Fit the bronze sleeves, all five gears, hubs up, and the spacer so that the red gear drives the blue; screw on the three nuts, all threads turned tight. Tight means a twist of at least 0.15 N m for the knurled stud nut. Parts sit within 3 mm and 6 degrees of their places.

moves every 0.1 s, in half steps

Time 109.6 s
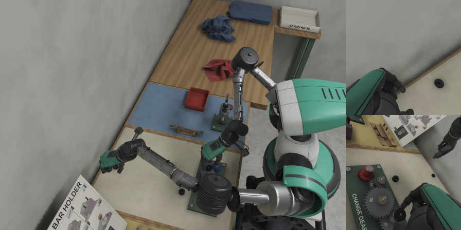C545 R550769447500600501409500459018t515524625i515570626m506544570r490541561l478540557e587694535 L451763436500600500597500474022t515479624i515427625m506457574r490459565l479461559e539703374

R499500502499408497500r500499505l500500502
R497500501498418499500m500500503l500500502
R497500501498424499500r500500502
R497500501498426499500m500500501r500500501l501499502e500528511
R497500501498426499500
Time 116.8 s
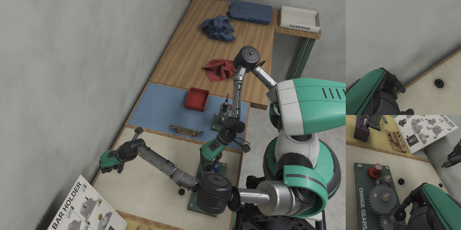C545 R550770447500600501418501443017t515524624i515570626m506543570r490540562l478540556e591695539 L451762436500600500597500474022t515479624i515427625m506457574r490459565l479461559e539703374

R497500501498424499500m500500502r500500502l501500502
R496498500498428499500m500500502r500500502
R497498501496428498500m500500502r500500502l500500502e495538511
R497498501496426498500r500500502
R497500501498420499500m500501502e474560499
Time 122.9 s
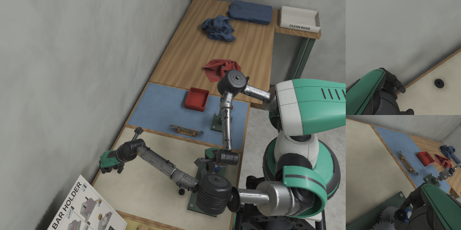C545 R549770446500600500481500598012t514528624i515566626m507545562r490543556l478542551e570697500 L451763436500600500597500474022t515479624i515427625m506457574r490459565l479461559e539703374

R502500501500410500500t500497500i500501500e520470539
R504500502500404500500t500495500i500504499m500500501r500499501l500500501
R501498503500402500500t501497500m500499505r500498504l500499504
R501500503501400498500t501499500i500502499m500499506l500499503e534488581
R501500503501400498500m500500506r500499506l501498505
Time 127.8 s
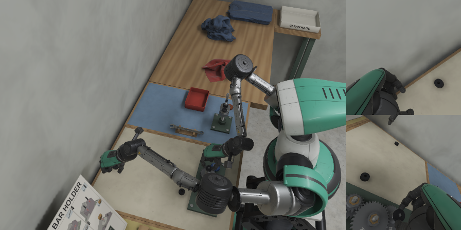C545 R550770447499600499416500554009t513530624i519563625m506545563r490543556l478542551e577691515 L451762436500600500597500474022t515479624i515427625m506457574r490459565l479461559e539703374

R498500495503610499500
R500500496501576498500t512525491e480514443
R501498498501532498500t516525491
hold
Rt519525490
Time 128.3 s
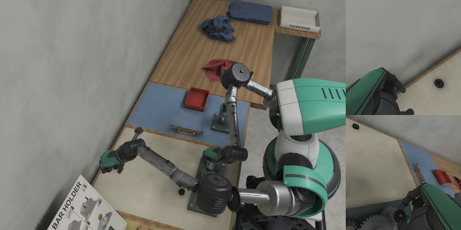C545 R550770446499600500447499585008t509530623i520563625m506545563r490543556l478542551e572693503 L451762436500600500597500474022t515479624i515427625m506457574r490459565l479461559e539703374

Rt515522493i499478491
Rt506509498i499491497
Rt499500500i501500500
R501496498t500499500i503501500
R501494498500502500500t500499500i501501500
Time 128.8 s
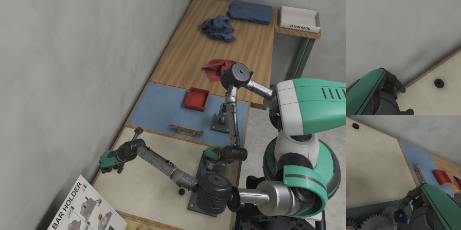C545 R550769446500600500447500585012t508528624i520565626m506545563r490543556l478542551e572693503 L451763436500600500597500474022t515479624i515427625m506457574r490459565l479461559e539703374

R498466504t501498500i501502500
R494432513t501495500i500504500m500500501e528452515 L501500503
R485432535505492504500t503489500i498511500m500499505r500499502l500499501e540440529 L498498530
R474450558511478509500t504485500i496516500m500500506r500498506l501498505e541456547 L495498566
R464464580514472513500t504486501i496515500m500500506r500498504l501498504 L494506583
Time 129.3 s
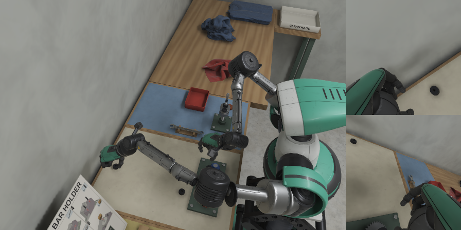C545 R546756453496600504441495581027t511518624i519576626m506544567r490542558l478541552e579683510 L451762442500600500597500474022t515479624i515427625m506457574r490459565l479461559e538704380

R459468591515470515500t503491501i497508500m500500506r500498506l501499506 L492520582
R457468592517470516500m500499505r500499505 L492536562
R459466591517470516500t502499500l500500504 L496550540
R462466590517470516500r500500502e567498580 L499558517
R464466591515470515500r500500501e572514585 L499558506
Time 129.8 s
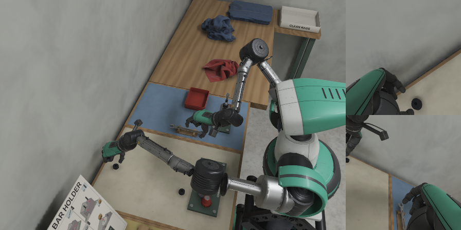C545 R533747481477596516422472556039t515509624i516584626m506543574r490540565l478539559e594681532 L449775457500600500597500474022t515479624i515427625m506457574r490459565l479461559e537713395

R465466594513472519500r500500501 L500540500
R466466596510472522500
R468466597508470521500 L502500501
R470466596508470521500
R472468597507470523500
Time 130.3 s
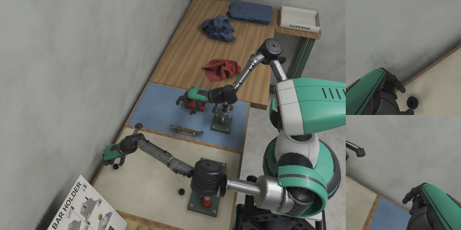C545 R523737507455588515417453530039t515509624i516584626m506543574r490540566l478540560e619693555 L449778457500600500597500474022t515479624i515427625m506457574r490459565l479461559e537716396

R470468596505470522500
R471468599505470522500e590590534
R472468597506470520500
R481478566504480515500
R493490525
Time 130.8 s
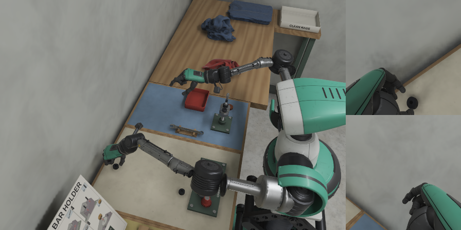C545 R516730529439579506421439509039t515509624i516584626m506543574r490540566l478540560e640712563 L449778457500600500597500474022t515479624i515427625m506457574r490459565l479461559e537716396

R499498502501498503500 L499500497
hold
hold
L502512501
L504524502
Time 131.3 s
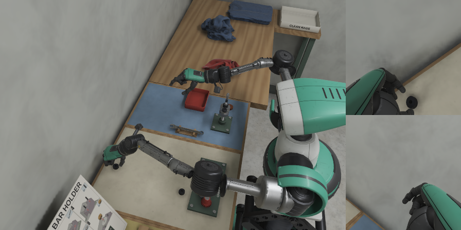C545 R516730529439579507422438508039t515509624i516584626m506543574r490540566l478540560e641713563 L449780457500600500597500474022t515479624i515427625m506457574r490459565l479461559e537716396

L502528501
L500522500
L500512500
hold
L501498498
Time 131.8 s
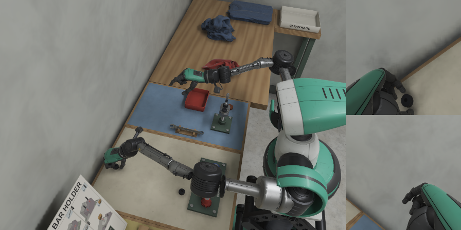C545 R516730529439579507422438508039t515509624i516584626m506543574r490540566l478540560e641713563 L449784457500600500597500474022t515479624i515427625m506457574r490459565l479461559e537719396

hold
hold
Lt500498500i500503500
Lt500495500i500505500
Li500505500
Lt500496500i500506500
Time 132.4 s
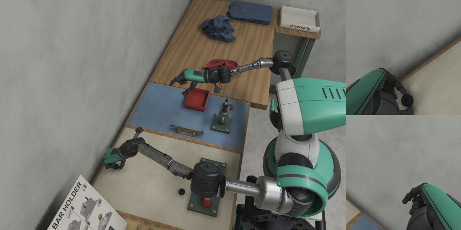C545 R516730529439579506422438508039t515509624i516584626m506543574r490540566l478540560e641713563 L450784457500600500597500474016t515475624i515431626m506457574r490459565l479461559e537718396

Lt500496500i500506500
Li500506500
Lt500496500i500501500
Lt500496499i501506498
Lt501490497i502512496m500500497r500500498l500500498
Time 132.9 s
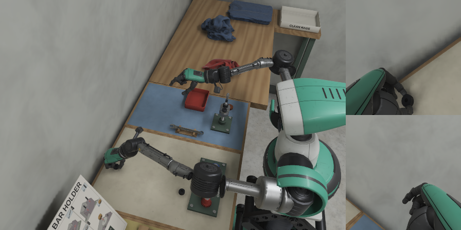C545 R516730529439579507422438508039t515509624i516584626m506543574r490540566l478540560e641713563 L450784457500600500597500474011t515472625i515435626m506456574r490459565l479461559e537718396

Lt501485495i502517494r500500497
L500494500i502515495m500500497l501500497
L500458500m500500497r500500497
L503422499t501485496i502515495m500500497l501500498e501456492
L518406499m500500497r499500497l500500498e503440479
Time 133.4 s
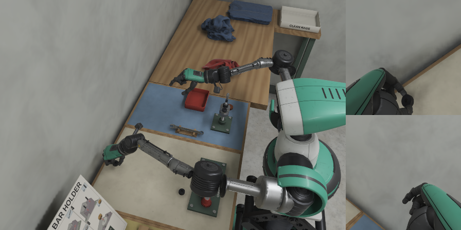C545 R516730529439579506422439508039t515509624i516584626m506543574r490540566l478540560e641713563 L449778457500600500597500474010t515472624i516437625m506456570r491459562l480461556e537714395

L536414498500496500500e507434466
L563440495501474498500m500500497r500500497l500500498e512426464
L588470493499452497500
L604490492499444497500m500500497r500499497l500499498
L611498491499444497500e514462484
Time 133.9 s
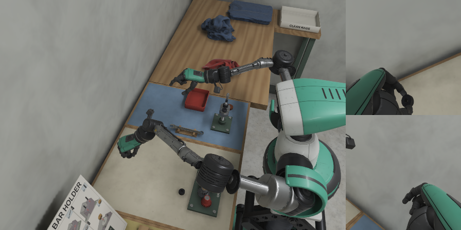C545 R516730529439579506422438508039t515509624i516584626m506543574r490540566l478540560e641713563 L468762456500600500600500502010t515472624i515437625m506456565r490459558l479460553e541695387

L613500491498446499500m500499498l500499499e514468493
L613502491500446500500e515468507
L613502491499446497500m500499499r500498499l500499499e516470514
L615500492499448497500e514476522
L614500494499448497500e513480525
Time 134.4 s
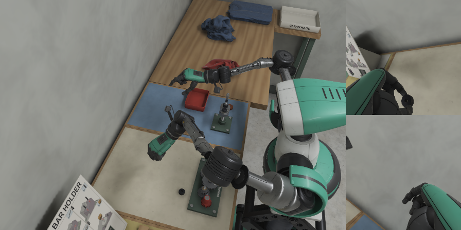C545 R516730529439579506422438508039t515509624i516584626m506543574r490540566l478540560e641713563 L498762453499600501587500549011t515472624i515437625m506455563r490457556l478459551e545687388

R500498500 L614502494499446497500e512484527
L615500492499446497500e511486529
L615502492499446497500e511490529
L614500494499446497500e517482531
L608502493499450497500e517484531
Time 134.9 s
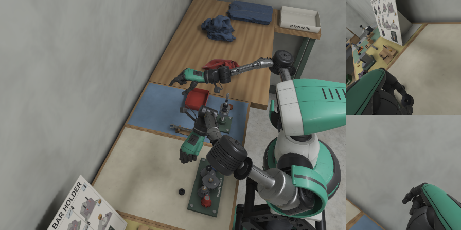C545 R516730529439579506422438508039t515509624i516584626m506543574r490540566l478540560e641713563 L526762451499600501557500582011t515472624i515437625m506455563r490457556l478459551e548682395

L567500497499470497500e511490520
L525500498499488497500
L504500500
hold
hold
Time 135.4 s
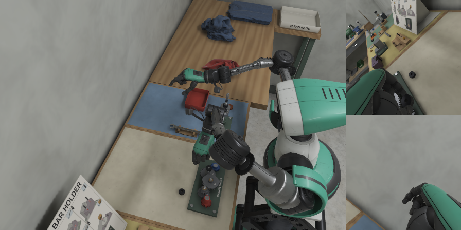C545 R516730529439579507422438508039t515509624i516584626m506543574r490540566l478540560e641713563 L537762450500600500541500591011t515472624i515437625m506455563r490457556l478459551e550681397

hold
L502502501
hold
hold
hold
B497502500
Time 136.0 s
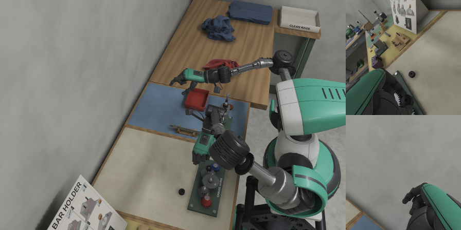C545 R516730529439579507422438508039t515509624i516584626m506543574r490540566l478540560e641713563 L537763451500600500541500591011t515472624i515437625m506455563r490457556l478459551e550681397

B488509500
L503498499 B477518500
B469524500
B465526500
B468524500
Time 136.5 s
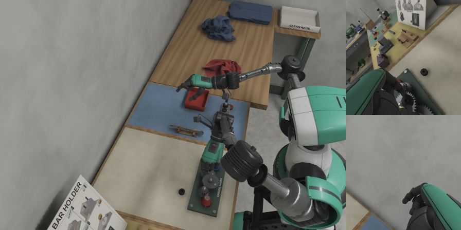C545 R526730516439579507422438508039t515509624i516584626m506543574r490540566l478540560e650713550 L547762438500600500541500591011t515472624i515437625m506455563r490457556l478459551e559681385

B477518500
B489509500
hold
hold
hold
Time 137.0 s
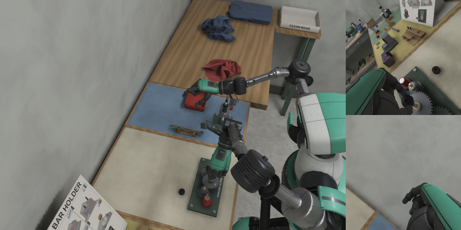C545 R530730510439579507422438508039t515509624i516584626m506543574r490540566l478540560e655713544 L552763432500600500541500591011t515472624i515437625m506455563r490457556l478459551e564681379

hold
hold
hold
hold
hold
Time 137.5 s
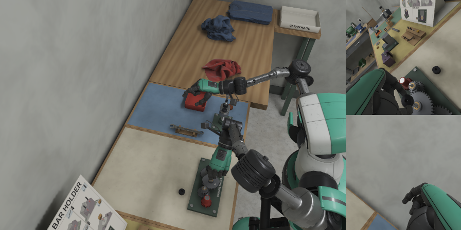C545 R530730510439579507422438508039t515509624i516584626m506543574r490540566l478540560e655713544 L552762432500600500541500591011t515472624i515437625m506455563r490457556l478459551e564681379

hold
L502508501
L503518503
L502522505498500499500
L500520504
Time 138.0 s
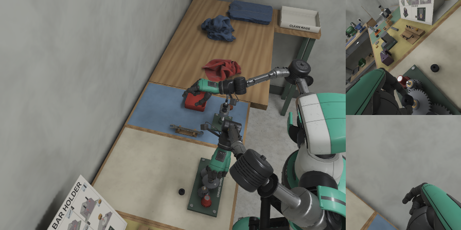C545 R530730510439579507422438508039t515509624i516584626m506543574r490540566l478540560e655713544 L552766433500600499541500591011t515472624i515437625m506455563r490457556l478459551e563683381

L501518503
L502514501
hold
L501502498
hold
hold
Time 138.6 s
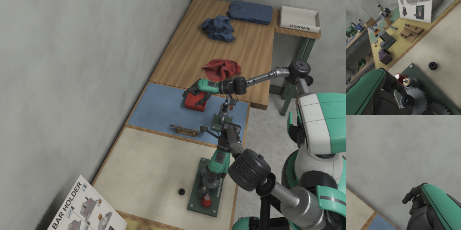C545 R530730510439579507422438508039t515509624i516584626m506543574r490540566l478540560e655713544 L552769433500600499541501591011t515472624i515437625m506455563r490457556l478459551e563684382

L500502500500542500500t501484495
L498502499500586500500e507478466
L498502499499602502500
L498502499499604502500e487504426
L498502499500604500500
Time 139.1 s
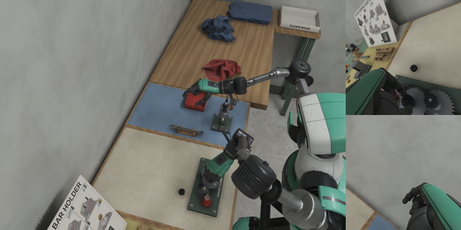C545 R531730510439579506422438508039t515509624i516584626m506543574r490540566l478540560e655713544 L552769433499600499589501545011t515472624i515437625m506455563r490457556l478459551e562682371

L497504501500604500500
L499502502500606500500e503506400
L499502502500606500500
L500502500502604501500e512524394
L500502500502602501500
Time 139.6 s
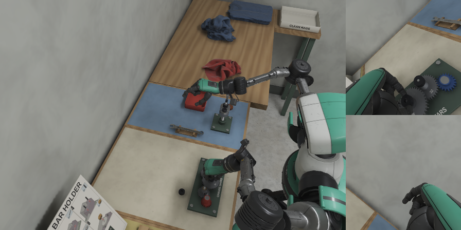C545 R530730510439579506422438508039t515509624i516584626m506543574r490540566l478540560e655713544 L551769434499600499592500461011t515472624i515437625m506455563r490457556l478459551e563685344

L501502503502594501500
L502502501500586500500e514520449
L500502500500578500500
L499502502502572501500e496536474
L501500503503570499500e483566475
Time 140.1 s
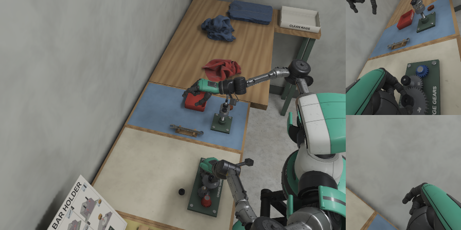C545 R530730510439579506422438508039t515509624i516584626m506543574r490540566l478540560e655713544 L552769434499600500529500404011t515472624i515437625m506455563r490457556l478459551e565692331

L501502503503572499500e473594482
L501502503501580498500e469606495
L501502503500586500500
L501502503500594500500
L502502501498600499500
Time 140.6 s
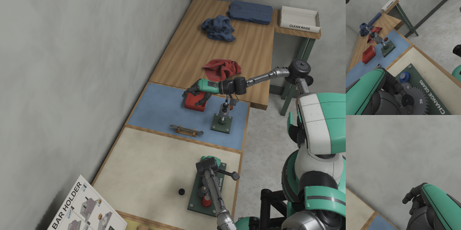C545 R530730510439579507422438508039t515509624i516584626m506543574r490540566l478540560e655713544 L552769434499600501464500407011t516472624i515438625m506455563r490457556l478459551e558713333

L504502502499604497500
L504502502499604497500t500482495e470516587
L504502500500604500500
L504500500500604500500e482502595
L504502500498604499500e488490595
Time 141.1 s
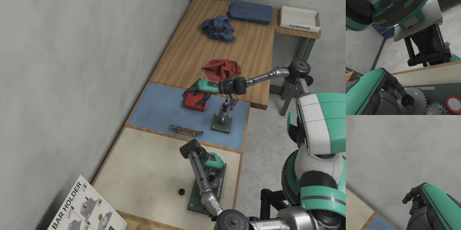C545 R530730510439579507422438508039t515509624i516584626m506543574r490540566l478540560e655713544 L552769434500600502403501475011t516472624i515437625m506455563r490457556l478459551e551718354

L504502500497598501500
L504500500497562501500
L503500499498524499500
hold
hold
